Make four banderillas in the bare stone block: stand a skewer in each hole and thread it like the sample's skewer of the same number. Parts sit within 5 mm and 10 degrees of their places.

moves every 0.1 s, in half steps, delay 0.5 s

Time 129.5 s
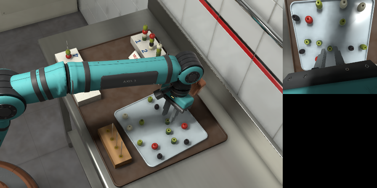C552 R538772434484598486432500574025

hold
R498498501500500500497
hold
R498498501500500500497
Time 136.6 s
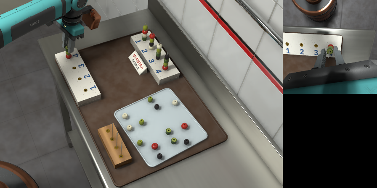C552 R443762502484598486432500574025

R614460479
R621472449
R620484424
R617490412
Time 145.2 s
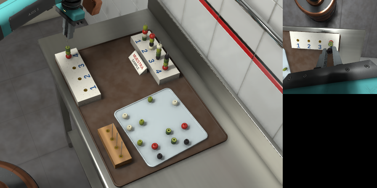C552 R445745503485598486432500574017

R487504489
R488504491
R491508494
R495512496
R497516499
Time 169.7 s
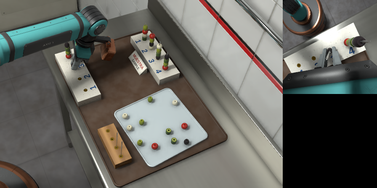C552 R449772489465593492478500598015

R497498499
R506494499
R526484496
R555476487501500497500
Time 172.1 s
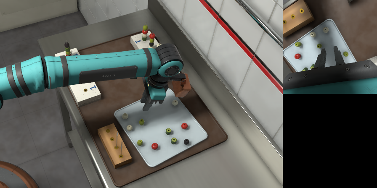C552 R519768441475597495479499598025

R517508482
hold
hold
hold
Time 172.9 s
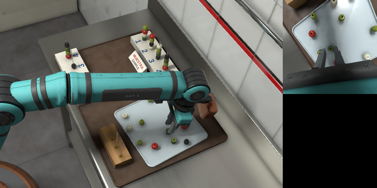C552 R539773423479598495478500598025

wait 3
R497514499
R497530499
R497540499
R497536499
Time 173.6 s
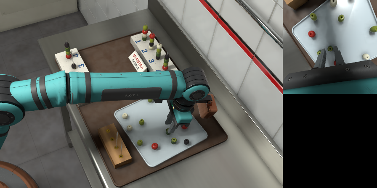C552 R539772424480598495478500598025

R497524499
hold
hold
R498498501500500500497
R498496501500500500496
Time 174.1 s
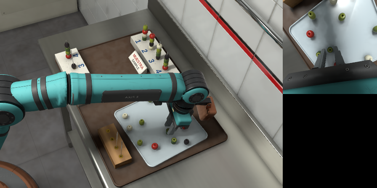C552 R539777424479598495478500598025

hold
R497496499500500500497
hold
R497498499500500500497
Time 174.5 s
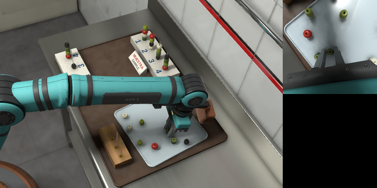C552 R539780424479598495478500598025

hold
hold
R497498502500500500496
R497498502500500500509
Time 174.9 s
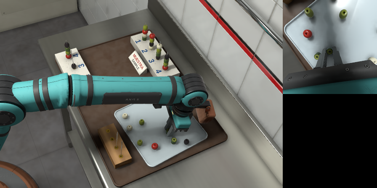C552 R539780424479598495478500598018

hold
R497498499
hold
hold
hold
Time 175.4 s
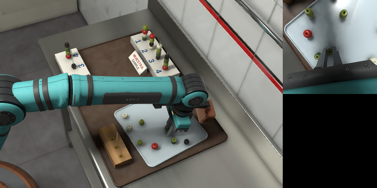C552 R539780424479598495478500598017

hold
R490476506
R477454516
R449432536501498497500
R423424554
R405430570500496500500
R394438579
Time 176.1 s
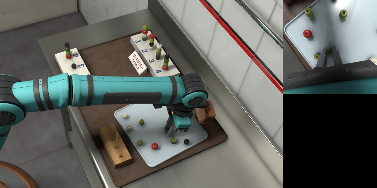C552 R539780424479598495478500598018

R390448581501496502500
R389452582
R385456584
R385460584500498500500
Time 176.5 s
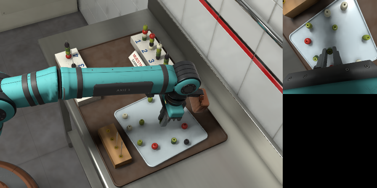C552 R530770430480598495477500597018

R383462585500496500500
R383466585
R383466585
R383468585501498502500
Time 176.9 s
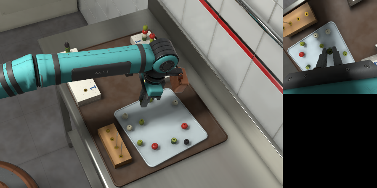C552 R513761444480598495476500597018

R383468585501496502500
R383468585
R383468585
R385468584502498499500
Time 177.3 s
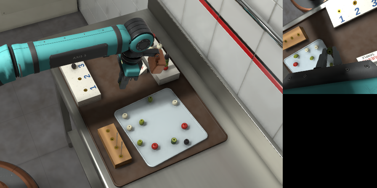C552 R494756458480598494474501596018

R387470583502496499500
R392472580
R412478563501498502500
R437486546
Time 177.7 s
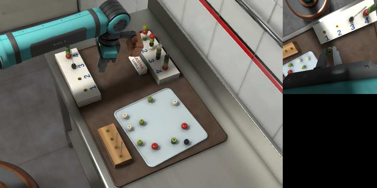C552 R475751472480598493472501596018

R464492525
hold
hold
hold
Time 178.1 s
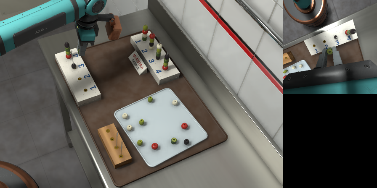C552 R456746486481598493470501595018

hold
hold
hold
R501498497
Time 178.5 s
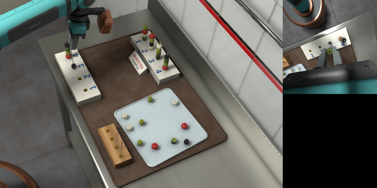C552 R450745491480598494470500595018

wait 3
R493500497
R490502495
R487504494
R490506495
R493510497
R496514498
R497518499
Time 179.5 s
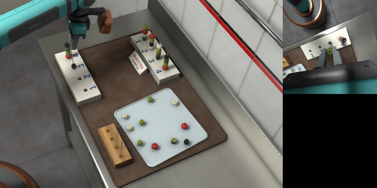C552 R450745490480598494470500595018

R499520498
R499526498
R501532497
R501540497
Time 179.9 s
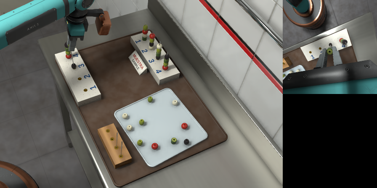C552 R449746490480598494470500595018

R501550497
R501554497
R502556496
R501548495
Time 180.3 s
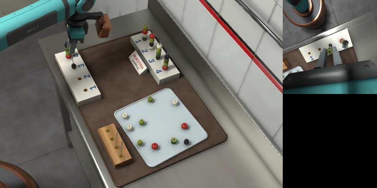C552 R449750490480598494470500595018

R500540496
R499526498
R499518498
hold
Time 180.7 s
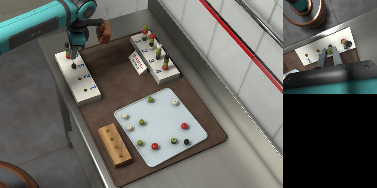C552 R449758489480598494470500595018

R499502498
hold
hold
R499498498500500500510
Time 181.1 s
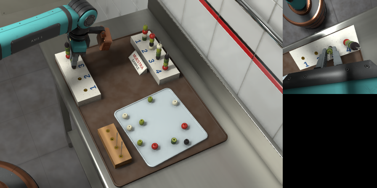C552 R449765489480598494470500595018

R499498498500500500508
R502496499
R515488502
R535478504500502500500
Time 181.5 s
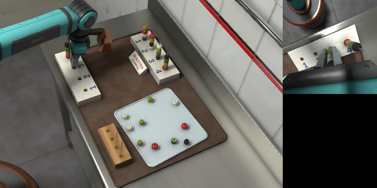C552 R449767489480598494470500595018

R568470500500510500500
R597466490500520500500
R615474477500530500500
R620486462500536500500
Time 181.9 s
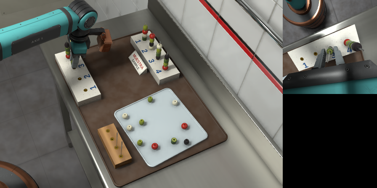C552 R449767489480598494470500595026

R617500450500540500500
R613508440499542498500
R611512437499540498500
R613514436499536498500
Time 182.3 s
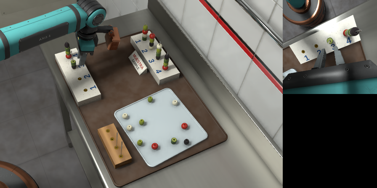C552 R459763489480598495475500597026

R613514436499528498500
R613514436499522498500
R613516436499516498500
R613516436500512500500
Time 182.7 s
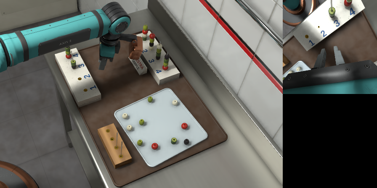C552 R479762482478598499496500600026

R608520439
R598524442500504500500
R574526457499504498500
R548526471
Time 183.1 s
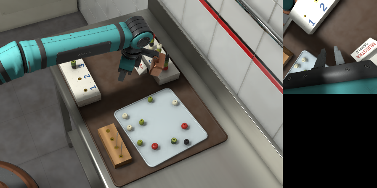C552 R498765472479598503515500599026

R522518486
hold
hold
hold
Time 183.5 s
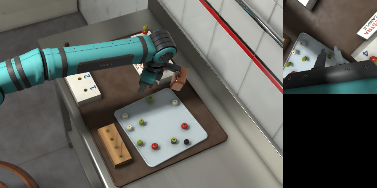C552 R517768461479598504520500598026

hold
hold
hold
R496496500
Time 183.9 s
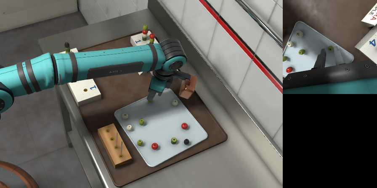C552 R523772458479598504522500598026

hold
hold
R497514502
R497530502
R498540501
R498538501
R498524501
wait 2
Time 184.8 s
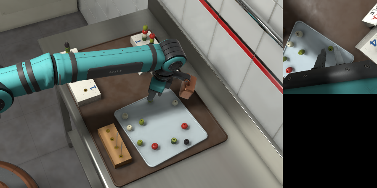C552 R523773458479598504522500598026

R497498499502500499497
R497496499500500500496
hold
R497496499500500500497
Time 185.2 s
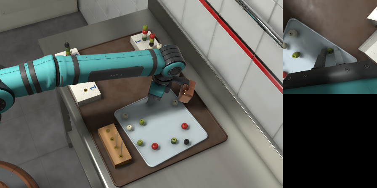C552 R523779458479598504522500598026

hold
R497498499500500500497
hold
hold
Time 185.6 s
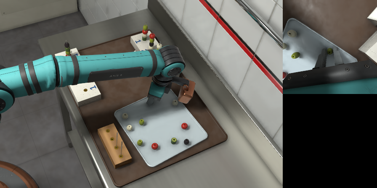C552 R523779458479598504522500598022

hold
hold
R490476504502498499500
R479454508502494499500
R453430519499486498500
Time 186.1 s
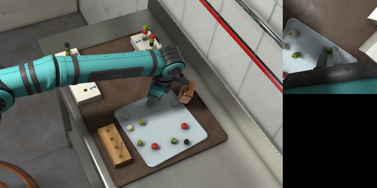C552 R523779458479598504522500598017

R428420532499478498500
R404420542500472500500
R393428547500468500500
R385438549500464500500
R381446551500464500500
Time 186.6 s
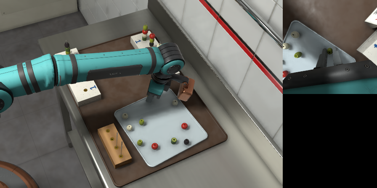C552 R521775459479598504520500598017

R378450554501464502500
R377454552501464502500
R377456552500462500500
R377458552500462500500
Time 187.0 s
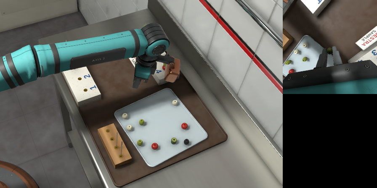C552 R506763465479598501504500600017

R376460555500462500500
R378460554501462502500
R380462553501464502500
R387464548501466502500
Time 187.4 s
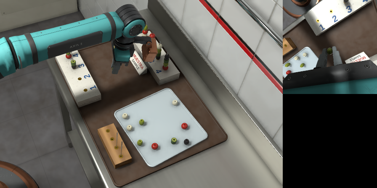C552 R487755474480598496482500598017

R409472539501472502500
R434480526501480502500
R464490515
R483494506
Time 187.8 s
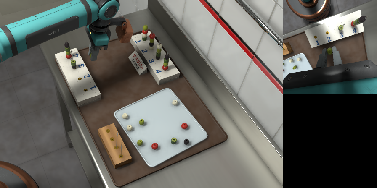C552 R466749483481598491461501592017

hold
hold
R499498498
hold
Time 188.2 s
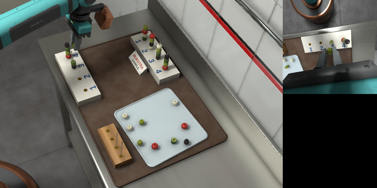C552 R452745490482598489447500585017

hold
hold
R501498497
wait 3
R494500494
R489502493
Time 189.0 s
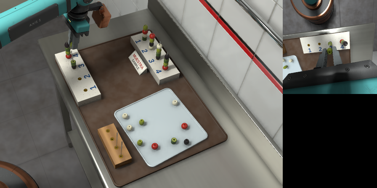C552 R451744490482598489446500584017

R487504489
R488506491
R491510494
R495514496
R496516498
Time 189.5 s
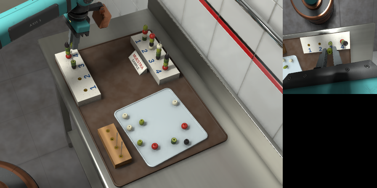C552 R451745490482598489446500584017

R499520498
R499526498
R500534500
R500544500
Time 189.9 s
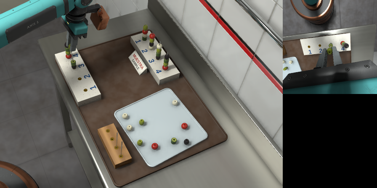C552 R449746489482598489446500584017

R500552500
R499550498
R499542498
R499528498
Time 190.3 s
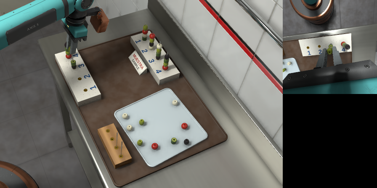C552 R449749489482598489446500584017

R499518498
hold
hold
hold
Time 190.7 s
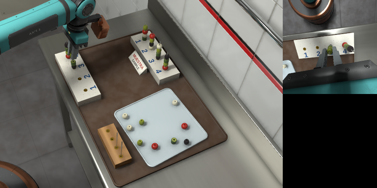C552 R449758489482598489446500584017

hold
R500498500500500500511
hold
hold
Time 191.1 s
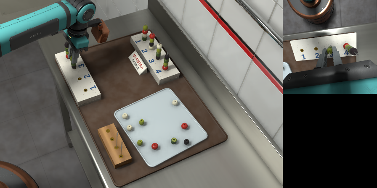C552 R449762489482598489446500584017

hold
R504490502
R515478509
R532466513
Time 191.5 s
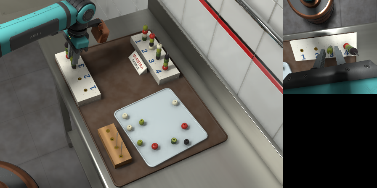C552 R449762489482598489446500584028

R549458512500498500500
R566462493
R582476462499496498500
R590494429
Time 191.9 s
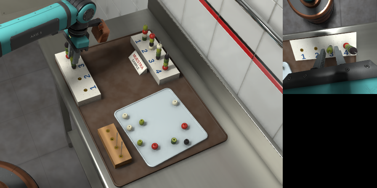C552 R450761489482598489446500584028

R592510409500496500500
R587520397500496500500
R582526393500494500500
R577528392
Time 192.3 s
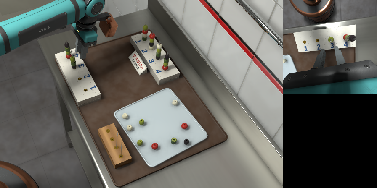C552 R458756490482598489446500584028

R576530390499494498500
R574534391499494498500
R574536391
R572538392499496498500
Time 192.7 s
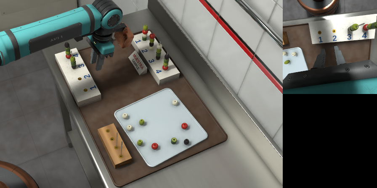C552 R474757476482598488444500583028

R570540396499496498500
R557540413499496498500
R541536437499496498500
R524526462
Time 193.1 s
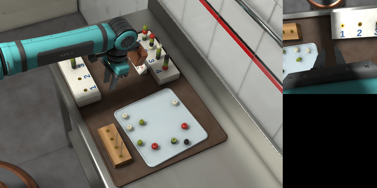C552 R487763458483598488441499581028

hold
hold
hold
hold
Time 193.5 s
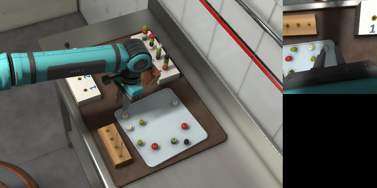C552 R498770442483598488440500580028

hold
hold
hold
R497496502
hold
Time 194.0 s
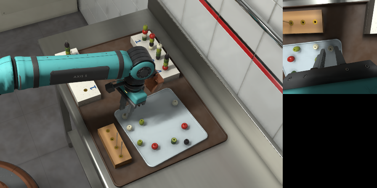C552 R500773438484598487439500579028

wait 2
R497514499
R497530499
R497540499
R497538499
R497526499
hold
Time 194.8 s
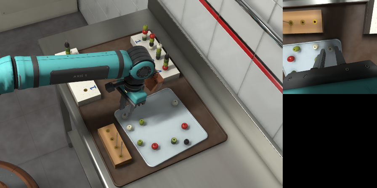C552 R500772438484598487439500579028

hold
R497498502500500500497
hold
R498498501500500500497
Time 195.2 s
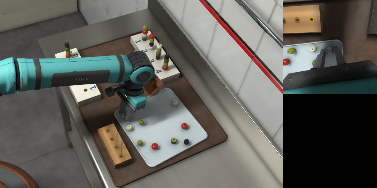C552 R500779438484598487439500579028

R497498499
R497498499500500500497
R497496499
hold
